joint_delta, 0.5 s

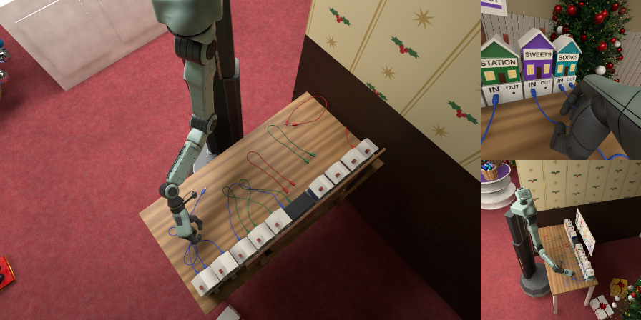R joints 27 4 81 46 -58 -29, 596 -65 60, 13 47 -87, 99 -8 11, 6, tips 22 39 129, 24 75 131, 8 52 90, -13 49 80. Torso joints 788. Base. Camera 823 172 1485, -38 -3 -92, 1 100 -4

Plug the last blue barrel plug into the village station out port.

R573583399512167201499t500500500i500500500m500500499r500500500
